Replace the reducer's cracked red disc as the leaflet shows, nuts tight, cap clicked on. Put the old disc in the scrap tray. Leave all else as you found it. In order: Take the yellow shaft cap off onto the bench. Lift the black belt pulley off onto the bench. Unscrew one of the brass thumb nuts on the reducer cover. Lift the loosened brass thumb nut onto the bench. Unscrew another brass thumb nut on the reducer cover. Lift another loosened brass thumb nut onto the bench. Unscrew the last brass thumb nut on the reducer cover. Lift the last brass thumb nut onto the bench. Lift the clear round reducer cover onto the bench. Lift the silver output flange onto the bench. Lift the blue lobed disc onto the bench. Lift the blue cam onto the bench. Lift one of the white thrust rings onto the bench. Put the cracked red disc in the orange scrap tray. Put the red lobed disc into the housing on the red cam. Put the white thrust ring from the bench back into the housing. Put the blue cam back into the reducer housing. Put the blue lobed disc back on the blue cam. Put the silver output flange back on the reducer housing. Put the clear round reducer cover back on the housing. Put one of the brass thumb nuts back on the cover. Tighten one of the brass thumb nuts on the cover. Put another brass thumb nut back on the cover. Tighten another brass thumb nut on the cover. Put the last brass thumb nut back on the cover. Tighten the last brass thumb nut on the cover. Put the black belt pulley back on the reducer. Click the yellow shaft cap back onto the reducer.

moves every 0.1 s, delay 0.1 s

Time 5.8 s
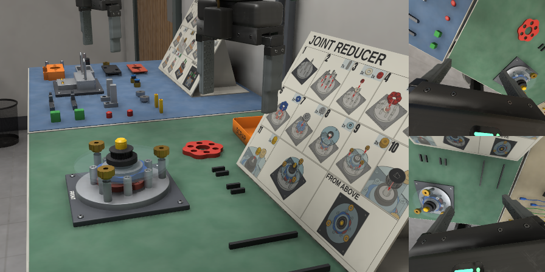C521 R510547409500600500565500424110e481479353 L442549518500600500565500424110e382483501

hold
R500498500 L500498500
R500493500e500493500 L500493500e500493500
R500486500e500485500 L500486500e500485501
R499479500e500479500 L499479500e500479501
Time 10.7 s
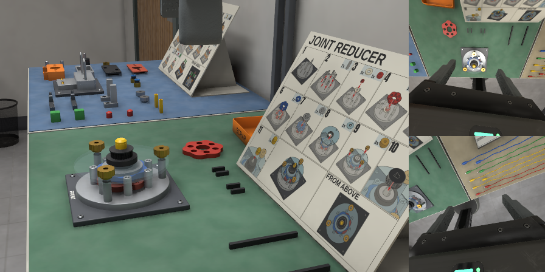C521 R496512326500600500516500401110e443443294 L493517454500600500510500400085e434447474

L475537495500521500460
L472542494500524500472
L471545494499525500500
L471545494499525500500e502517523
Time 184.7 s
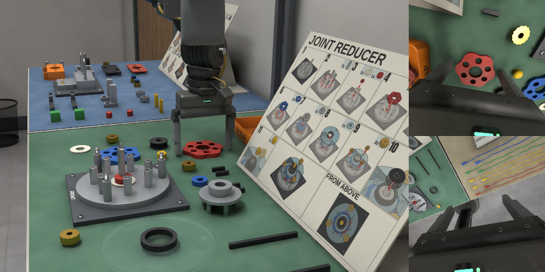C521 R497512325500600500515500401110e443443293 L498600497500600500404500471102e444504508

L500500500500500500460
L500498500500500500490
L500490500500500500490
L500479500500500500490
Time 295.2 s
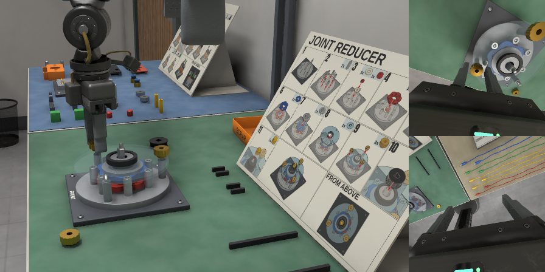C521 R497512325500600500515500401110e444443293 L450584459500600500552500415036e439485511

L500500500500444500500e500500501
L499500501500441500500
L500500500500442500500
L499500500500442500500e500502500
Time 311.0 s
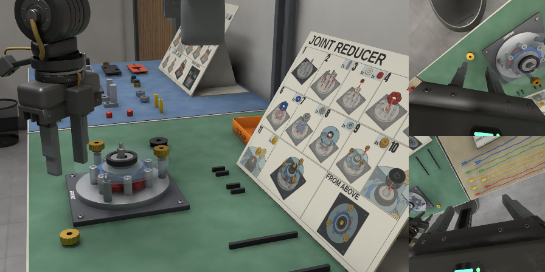C521 R497512325500600500515500401110e444443293 L450575411500600500543500590041e454480466

L500540493499489499500
L500538498499496499500
L499529500
L500517500
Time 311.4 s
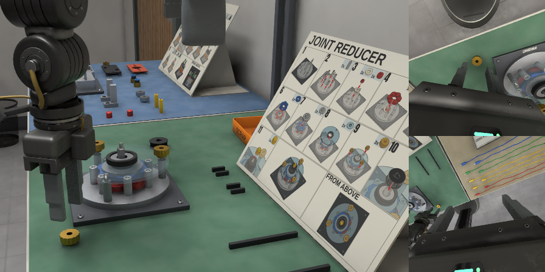C521 R497512325500600500515500401110e444443293 L450590407500600500522500598041e457493460

hold
hold
hold
hold
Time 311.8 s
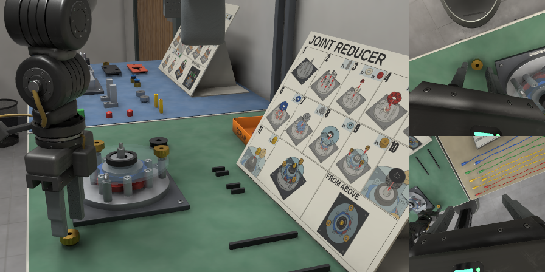C521 R497512325500600500515500401110e444443293 L450594406500600500522500598041e457497460

L500506500
L500513500
L500515500e501509497
L500513500500500500460
L500508501
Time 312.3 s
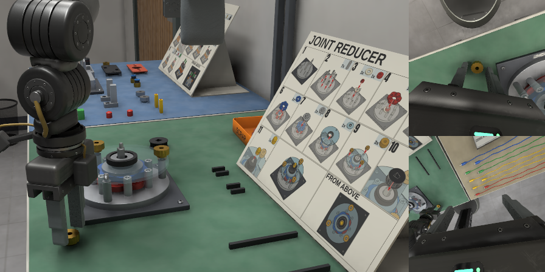C521 R497512325500600500515500401110e444443293 L450598406500600500522500598041e458500459

hold
hold
hold
hold
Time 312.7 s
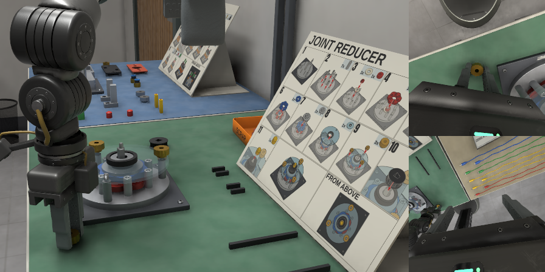C521 R497512325500600500515500401110e444443293 L450601407500600500522500598026e458501459

L500498500
L500492500
L500482500
L500469500
L500459501500498500500
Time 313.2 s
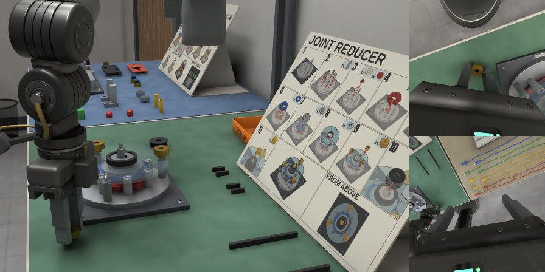C521 R497512325500600500515500401110e444443293 L450597407500600500522500598026e457498459

L501457503500490500500
L502461507500480501500
L505473512500468501500
L506485516500458500500e496491518
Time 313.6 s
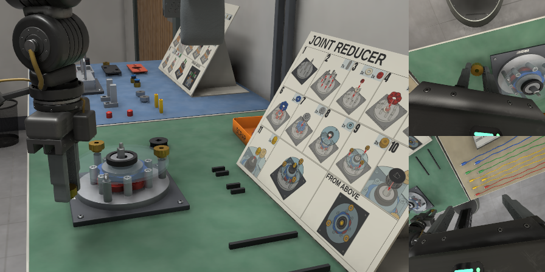C521 R497512325500600500515500401110e444443293 L451580408500600500508500600026e456486464

L507494518501451500500e495488514
L508498518500449500500e495488514
L508499518500449500500e497496517
L507500519500448500500e498503520
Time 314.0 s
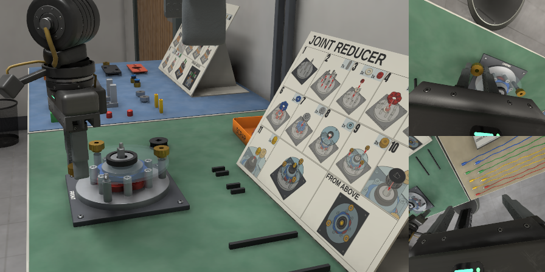C521 R497512325500600500515500401110e444443293 L454576415500600500446500584026e454481470

L507501520500448501500e498507521
L507500519500448500500e497504519
L508499518500448500500e496501517
L507500517500451500500e495493513
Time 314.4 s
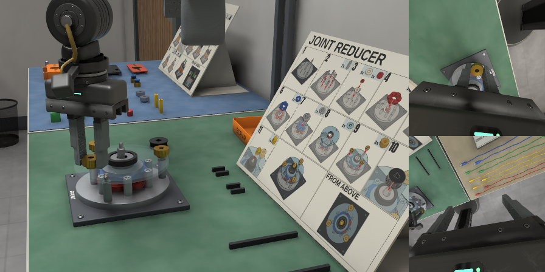C521 R497512325500600500515500401110e444443293 L456577422500600500406500533026e453483479

L506501515500458500500e496495511
L505504513500466500500e497500510
L503510508500478500500e500508507
L502512504500489500500e502511502
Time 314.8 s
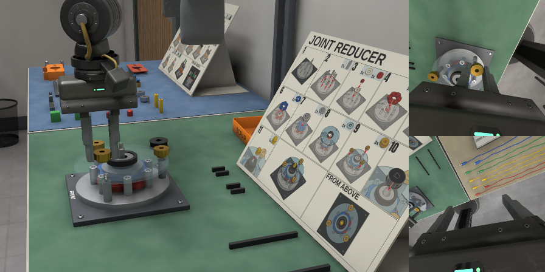C521 R497512325500600500515500401110e444443293 L459577429500600500405500468026e451482484

L500508501
L500503500500499500500
L499500500
hold
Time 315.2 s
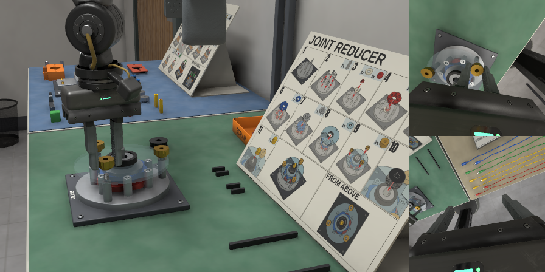C521 R497512325500600500515500401110e444443293 L460581430500600500411500454026e452485485

hold
hold
L500503500
L500506500
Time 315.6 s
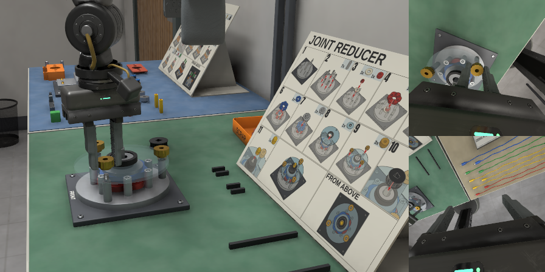C521 R497512325500600500515500401110e444443293 L460581430500600500411500454026e452485485

L499508501
L500506501
L500504500
hold
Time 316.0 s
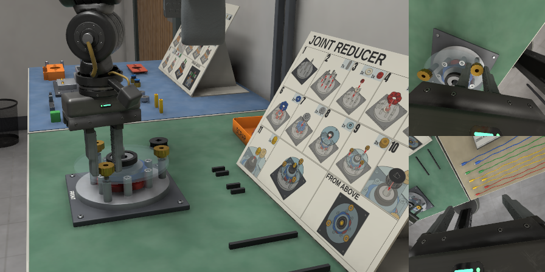C521 R497512325500600500515500401110e444443293 L459584430500600500411500454026e452487485

hold
hold
L500501500500522500500
L500501500500544500500
L500501500500555500500e500494496
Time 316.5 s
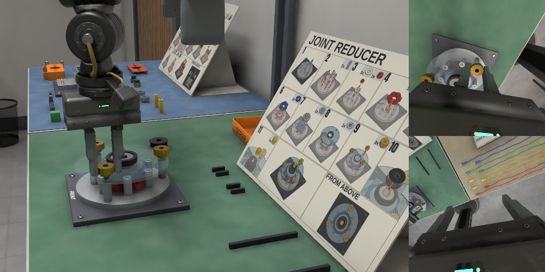C521 R497512325500600500515500401110e444443293 L460584430500600500404500473026e452487484

L500501500500556500500
L500501500500556500500
L500501500500556500500e499492495
L500501500500556500500
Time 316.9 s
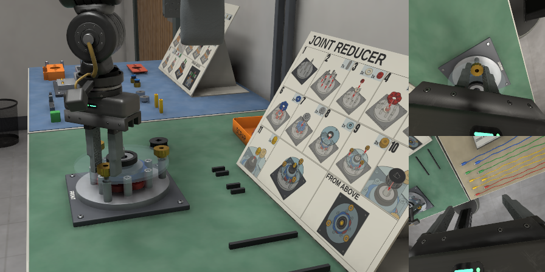C521 R497512325500600500515500401110e444443293 L460584430500600500413500550026e452485483

L500501500500557500500
L500501500500557500500
L500501500500556500500e499492494
L500501500500556500500
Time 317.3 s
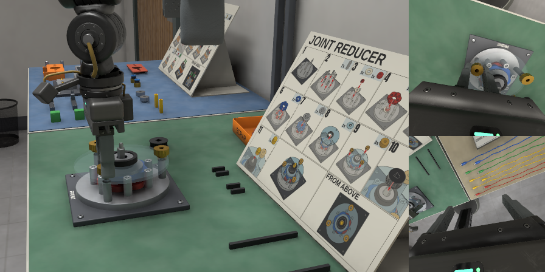C521 R497512325500600500515500401110e444443293 L460584430500600500476500597026e452482482

L500501500500556500500
L500501500500555500500
L500501500500556500500e499492494
L500501500500556500500
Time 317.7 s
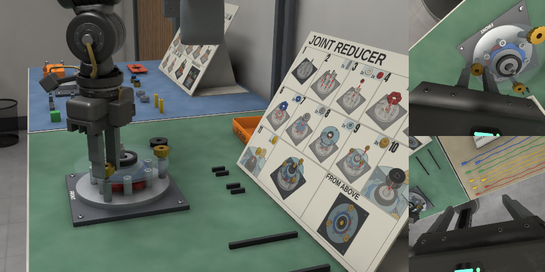C521 R497512325500600500515500401110e444443293 L460584430500600500545500590026e451479480

L500501500500556500500
L500501500500556500500e499493494
L499501500500556500500
L499501500500556500500
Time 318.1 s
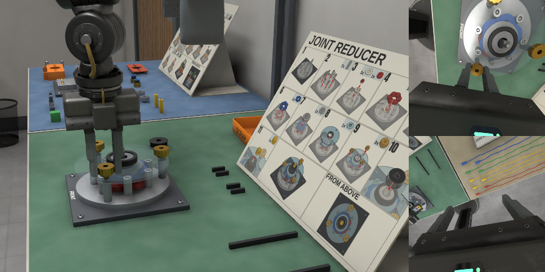C521 R497512325500600500515500401110e444443293 L460584430500600500598500521026e451476477

L499501500500556500500e498493494
L499501500500556500500
L499501500500556500500
L499501500500557501500
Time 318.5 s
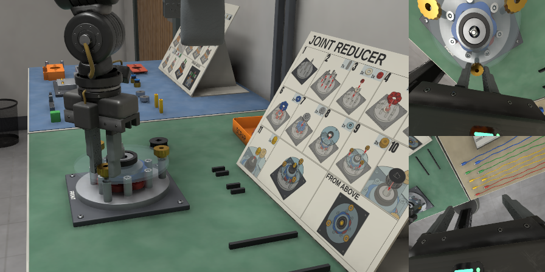C521 R497512325500600500515500401110e444443293 L459584430500600500583500444026e450473475

L499501500500552501500e499493493
L500501500500533500500
hold
L500501500500502500500
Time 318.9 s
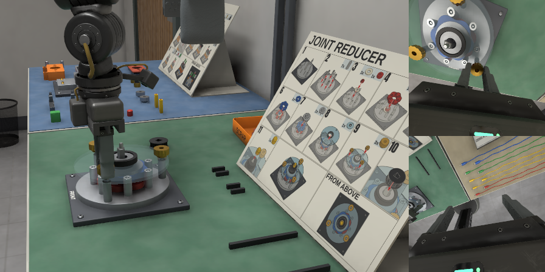C521 R497512325500600500515500401110e444443293 L459584430500600500538500408026e449470473

hold
L500501500500500500514
L500501500500500500510
hold
hold
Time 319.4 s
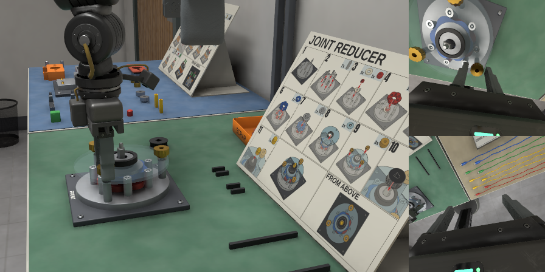C521 R497512325500600500515500401110e444443293 L459584430500600500536500407040e450470473

L500499500500496500500
L500499500500477500500
L500500501500456500500
L501500501500444500500
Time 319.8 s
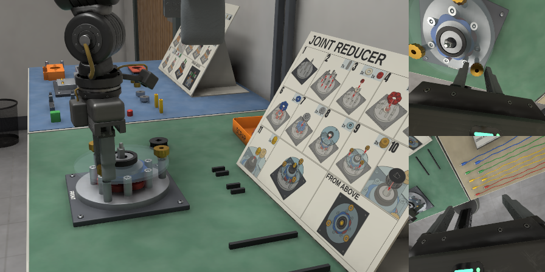C521 R497512325500600500515500401110e444443293 L459584430500600500547500412036e450471473

L501500500500443500500e501505505
L500500500500442500500
L499500500500443500500
L499500500500442500500
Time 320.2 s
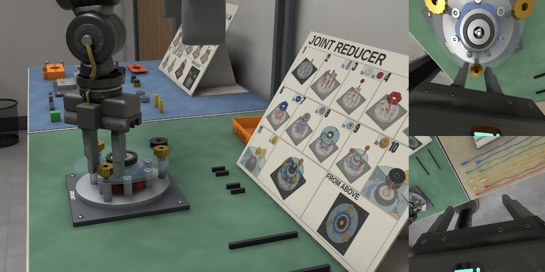C521 R497512325500600500515500401110e444443293 L460584430500600500596500473036e450474476

L500500500500442500500e501505504
L500500500500442500500
L500500500500443500500
L500500500500443500500
